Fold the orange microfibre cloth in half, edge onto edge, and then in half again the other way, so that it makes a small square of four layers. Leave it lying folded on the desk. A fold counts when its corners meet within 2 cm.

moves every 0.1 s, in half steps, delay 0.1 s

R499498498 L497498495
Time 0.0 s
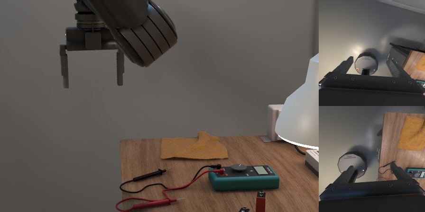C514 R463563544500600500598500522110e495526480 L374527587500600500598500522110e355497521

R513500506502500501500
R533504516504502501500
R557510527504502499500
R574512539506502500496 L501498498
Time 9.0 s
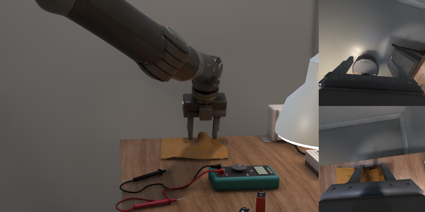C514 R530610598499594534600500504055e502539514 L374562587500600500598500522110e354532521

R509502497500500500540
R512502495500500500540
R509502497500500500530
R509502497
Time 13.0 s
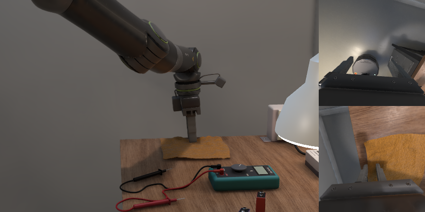C514 R523611595509600500504500400024e491537528 L374562587500600500598500522110e355532520

R497500495
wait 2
R498500493500500500495
R497500491500500500490
R497500489
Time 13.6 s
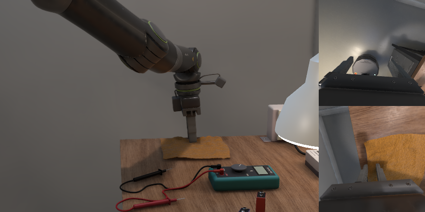C514 R523611595509600501505500400024e492538528 L374562587500600500598500522110e355532520

R498500487500500500490
R498500487
R499500489500500500492
R499500489
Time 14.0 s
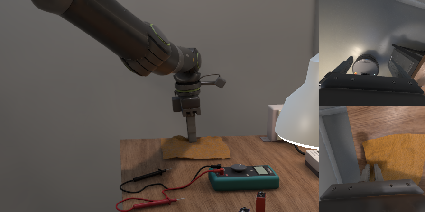C514 R523611593509600501505500400014e493539526 L374562587500600500598500522110e355532520

R500500487500500500493
R500500487500500500493
hold
R498500493500500500495
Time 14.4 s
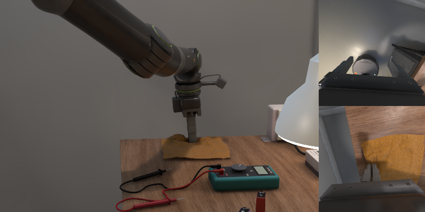C514 R523611592509600501505501400004e494540524 L374562587500600500598500522110e355532520

hold
hold
R498486491506502500500
R500472487516502501500
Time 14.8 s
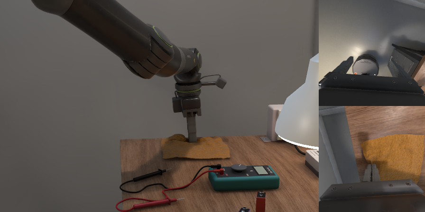C514 R523610592509600503504502400002e495540521 L374562587500600500598500522110e354532520

R503462484525500501500
R499458481529500502500
R498460479531500501500
R499466477531500501500
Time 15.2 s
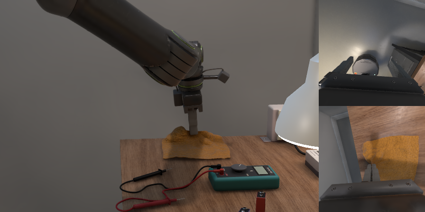C514 R523602588509597523504523403002e508540503 L374562587500600500598500522110e355532520

R499470475530500503500
R500472473530500503500
R501474469531500501500
R501478467531498501500
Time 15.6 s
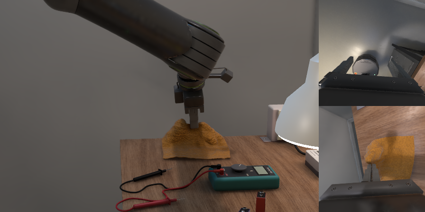C514 R523597583508589545504545411002e518532486 L374562587500600500598500522110e354532521

R501484463531498501500
R500492456531500501500
R500506450530500503500
R501520448527500502500
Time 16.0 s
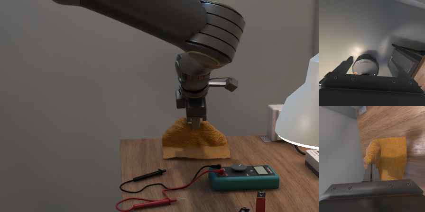C514 R524596573506576564504564423002e524524470 L374562587500600500598500522110e354532521

R499526456518500501500
R498524470510500501500
R498514485
hold
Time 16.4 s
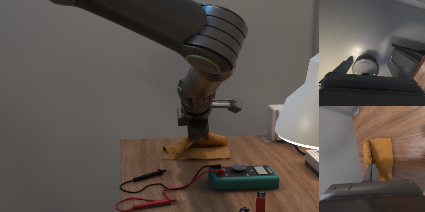C514 R524601567506570571503571429002e522527463 L374562587500600500598500522110e354532521

R499496498
hold
hold
R497502495
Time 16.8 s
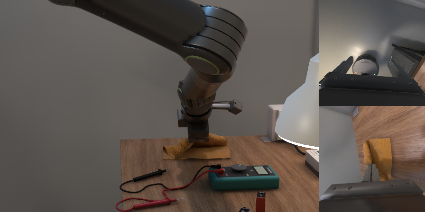C514 R524601567506571571503571429002e522527463 L374562587500600500598500522110e354532521

R498510491
R497516489
R498518487
R499514489
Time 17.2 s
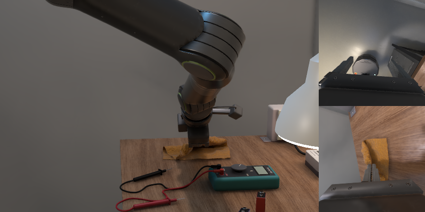C514 R524605565506571571503571429002e521530462 L374562587500600500598500522110e354532521

R498510491501500498516
R498504493
hold
R497496495
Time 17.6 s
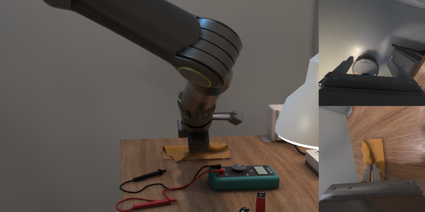C514 R524607564506570571504571429018e520532461 L374562587500600500598500522110e354532521

R497492491
R499478477
R501462463500500500505
R500438465492500498500
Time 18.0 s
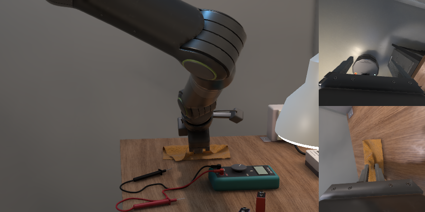C514 R525602560506570571503571429023e523525458 L374562587500600500598500522110e354532521

R501422477482498497500
R500430494467498492500
R498446506453500488505
R498460512450498487500
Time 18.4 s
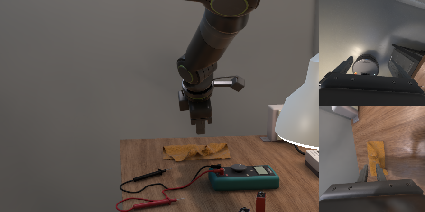C514 R525589558511585552507552415028e530499470 L374562587500600500598500522110e354532521

R497468516450496487500
R498476520447498488500
R497480524449498489500
R496486522459498492500
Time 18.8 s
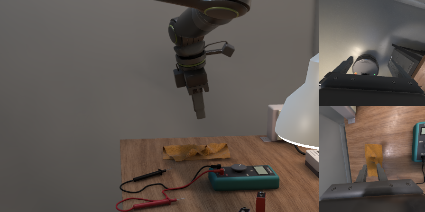C514 R525583563518597517513515402028e526513483 L374562587500600500598500522110e354532521

R495490515471498493503
R496494505483500495500
hold
R501498496
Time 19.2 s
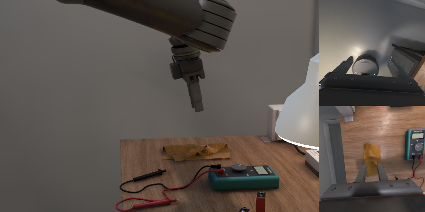C514 R524582566520598502514499401031e521523492 L374562587500600500598500522110e354532521

R501498496
hold
hold
hold
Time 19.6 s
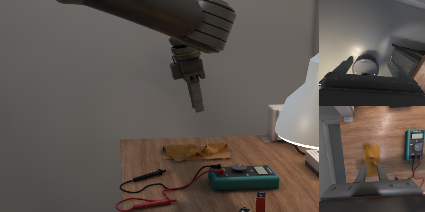C514 R524582566521598502513500401031e521523492 L374562587500600500598500522110e354532521

hold
R497498495499486502504
R493498494499470504512
R492500491496458505500
R493502489496450507519
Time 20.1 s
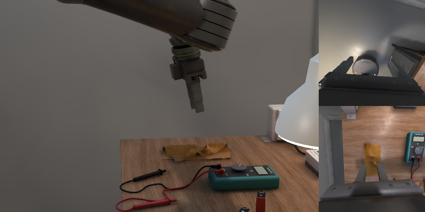C514 R524582566518598505528499404031e523521490 L374562587500600500598500522110e354532521

R491506489496446507500
R491508489496446507516
R489512488496446507500
R489516488496446507508
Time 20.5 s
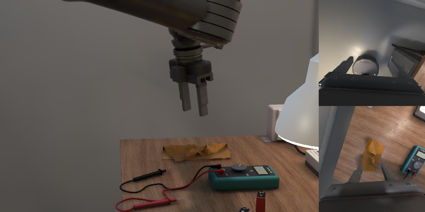C514 R522584564510599507564499423058e524519487 L374562587500600500598500522110e354532521

R491526487496448507500
R491538487496448507504
R493560489498456506500
R494578492499468504500
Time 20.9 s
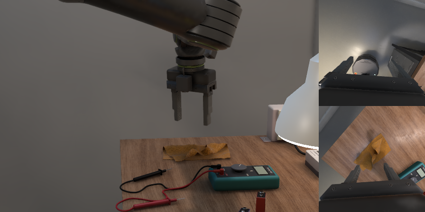C514 R520592562502600506589501454070e522525486 L374562587500600500598500522110e354532521

R495570494498484501500
R497552497
R497538497
R499530498
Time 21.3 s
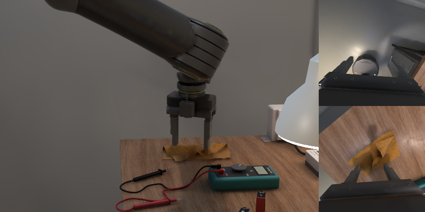C514 R520607561500600505593502464070e516536486 L374562587500600500598500522110e354532521

R501520498 L499498496
R499512498
R499506498
hold
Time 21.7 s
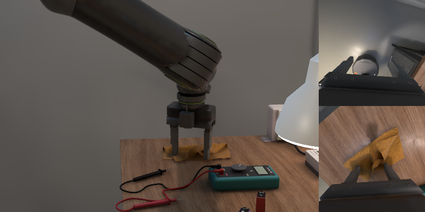C514 R520611561500600505593501464070e514539487 L374562587500600500598500522110e354532521

hold
hold
R496502499502502501507
R496502501502504501514
R495502503501508502500
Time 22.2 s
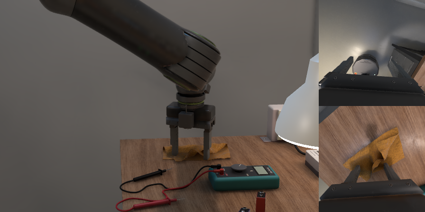C514 R520611561501600506593501463070e514539487 L374562587500600500598500522110e354532521

R493502504499510502522
R493502504500510500500
R495502503500512500500
R493502504502512501500
